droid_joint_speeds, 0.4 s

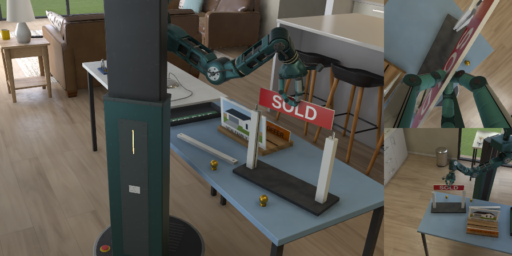R joints 111 60 72 40 -107 119, -70 -573 355, -9 -17 -98, -84 54 -1, 0, tips 0 -13 153, 5 3 151, -6 3 150. Torso joints 659. Base. Camera -1541 -537 890, 89 20 -41, 24 -97 3

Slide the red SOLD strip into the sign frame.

[-0.01, -0.05, -0.03, -0.03, 0.04, -0.07, 0.73, 0.000, 0.000, 0.000, 0.000, 0.000, 0.000, 0.000, 0.000, 0.000, 0.000, 0.000, 0.000, 0.000]
